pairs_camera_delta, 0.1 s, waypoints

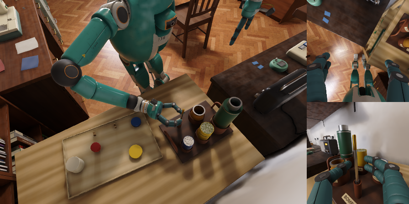R 115 66 692, 93 28 -22, -35 80 -49, 29, tips 0 -23 145, 12 23 147, -12 23 146. L 389 -314 716, 3 54 84, -61 68 -41, 126, tips 0 75 145, 12 -74 147, -12 -74 147. Base. Camera 742, -3 -53 -84

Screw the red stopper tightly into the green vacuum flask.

R: position x=+0 y=+0 z=+1 rotation rx=+0.1 ry=+0.4 rz=+0.9 grip=-1 thumb thumb_x=+0 thumb_y=-1 thumb_z=+0 index index_x=+0 index_y=+0 index_z=+0 middle middle_x=+0 middle_y=+0 middle_z=+0 | L: position x=+0 y=+0 z=-1 rotation rx=+0.2 ry=+0.2 rz=-0.1 | base forward=+0 left=+0 turn_left=+0.0
